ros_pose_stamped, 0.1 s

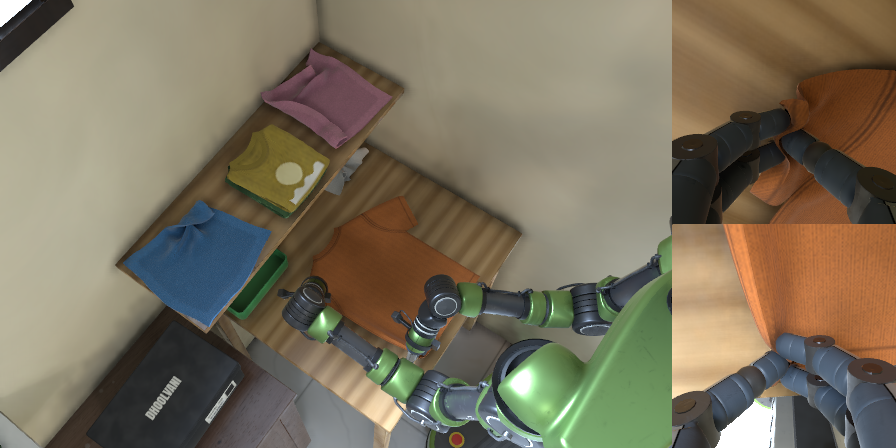R 344 177 835, 0 0 -100, 29 -96 0, 0, tips 0 -6 145, 12 4 147, -12 4 147. L 574 317 847, 0 0 -100, 67 -74 0, 0, tips 0 7 146, 12 -5 147, -12 -5 148. Base. Camera 60 567 2493, 37 -24 -90, -61 -79 -4
right_pose: {position: {x: 0.3441, y: 0.1775, z: 0.8351}, orientation: {x: -0.989, y: -0.148, z: 0.001, w: 0.000}}
right_gripper: {position: 0.0000}
right_thumb: {thumb_x: 0.0000, thumb_y: -0.0062, thumb_z: 0.1450}
right_index: {index_x: 0.0115, index_y: 0.0036, index_z: 0.1467}
right_middle: {middle_x: -0.0115, middle_y: 0.0041, middle_z: 0.1472}
left_pose: {position: {x: 0.5744, y: 0.3165, z: 0.8467}, orientation: {x: 0.933, y: 0.359, z: -0.002, w: 0.000}}
left_gripper: {position: 0.0000}
left_thumb: {thumb_x: 0.0000, thumb_y: 0.0070, thumb_z: 0.1456}
left_index: {index_x: 0.0115, index_y: -0.0052, index_z: 0.1469}
left_middle: {middle_x: -0.0115, middle_y: -0.0050, middle_z: 0.1475}
base: {forward: 0.0000, left: 0.0000, turn_left: 0.000}

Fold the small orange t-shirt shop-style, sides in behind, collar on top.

right_pose: {position: {x: 0.3432, y: 0.1776, z: 0.8384}, orientation: {x: -0.989, y: -0.148, z: 0.004, w: 0.013}}
right_thumb: {thumb_x: 0.0000, thumb_y: 0.0246, thumb_z: 0.1237}
right_index: {index_x: 0.0115, index_y: -0.0225, index_z: 0.1310}
right_middle: {middle_x: -0.0115, middle_y: -0.0227, middle_z: 0.1309}
left_pose: {position: {x: 0.5750, y: 0.3127, z: 0.8596}, orientation: {x: 0.940, y: 0.342, z: -0.002, w: -0.013}}
left_thumb: {thumb_x: 0.0000, thumb_y: -0.0256, thumb_z: 0.1239}
left_index: {index_x: 0.0115, index_y: 0.0197, index_z: 0.1323}
left_middle: {middle_x: -0.0115, middle_y: 0.0234, middle_z: 0.1307}
